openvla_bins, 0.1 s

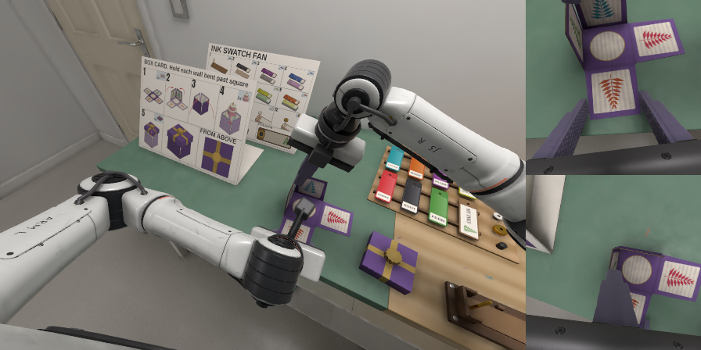R 91 11 507, -18 50 85, 90 43 -6, 0. L 70 159 500, 22 17 96, 92 28 -27, 78. Base. Camera 491, 0 -68 -73

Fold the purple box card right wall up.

144 134 124 123 130 125 0 128 128 128 128 128 128 144 128 128 128
